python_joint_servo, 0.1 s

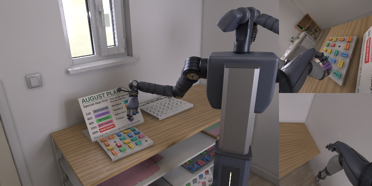R joints 108 18 -72 76 -110 97 -126, 614 -55 517, 0 0 -100, 100 0 0, 96, tips 15 -12 123, 21 106 124, 4 106 125, -13 107 122, -28 104 102. L joints 43 21 98 100 -88 -94 72, 33 617 127, -7 -2 -100, 96 28 -7, 17, tips 15 -30 124, 24 -63 125, 7 -62 125, -10 -42 56, -22 -42 51. Torso joints 764. Base. Camera -1073 45 745, 86 39 -34, 39 -92 -6
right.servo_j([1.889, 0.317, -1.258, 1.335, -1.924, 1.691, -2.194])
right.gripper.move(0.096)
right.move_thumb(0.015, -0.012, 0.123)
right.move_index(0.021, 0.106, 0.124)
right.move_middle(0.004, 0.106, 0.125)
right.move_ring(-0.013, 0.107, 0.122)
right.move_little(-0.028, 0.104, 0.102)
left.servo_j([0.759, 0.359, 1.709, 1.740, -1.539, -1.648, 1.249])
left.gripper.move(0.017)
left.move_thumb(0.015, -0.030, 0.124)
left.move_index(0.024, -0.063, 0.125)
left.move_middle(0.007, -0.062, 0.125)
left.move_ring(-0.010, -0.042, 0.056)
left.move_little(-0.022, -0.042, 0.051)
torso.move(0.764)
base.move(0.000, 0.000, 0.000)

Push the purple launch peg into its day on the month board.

left.servo_j([0.794, 0.201, 1.597, 1.842, -1.521, -1.597, 1.136])
left.gripper.move(0.002)
left.move_thumb(0.016, -0.044, 0.120)
left.move_index(0.023, -0.057, 0.123)
left.move_middle(0.006, -0.054, 0.122)
left.move_ring(-0.011, -0.043, 0.056)
left.move_little(-0.021, -0.041, 0.052)
